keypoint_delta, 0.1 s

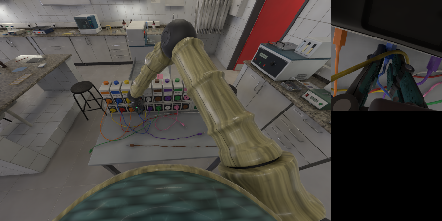R -219 709 635, -2 97 24, 100 0 6, 15. Camera 777, 0 74 67, 100 0 0

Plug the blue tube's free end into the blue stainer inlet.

R500498498484499506516498508
